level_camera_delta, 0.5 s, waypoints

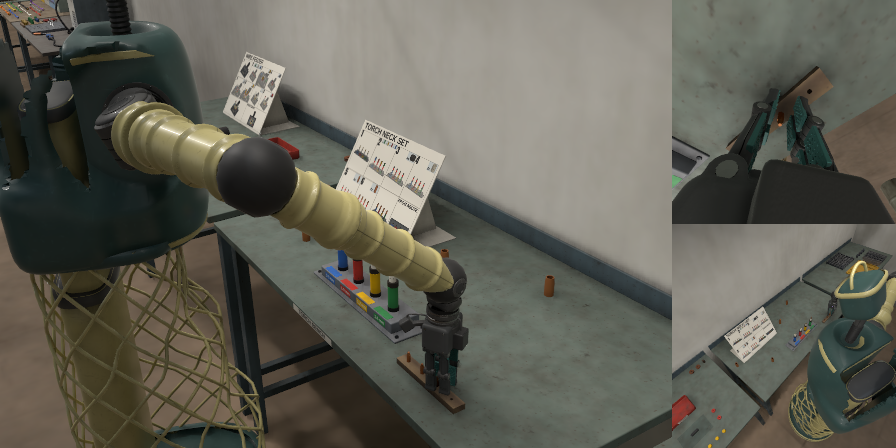R 165 922 1191, -1 100 0, -51 -1 -86, 22. Base. Camera 957, -2 43 90, 100 5 0

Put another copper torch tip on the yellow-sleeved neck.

R500500500500500499496 B500500500
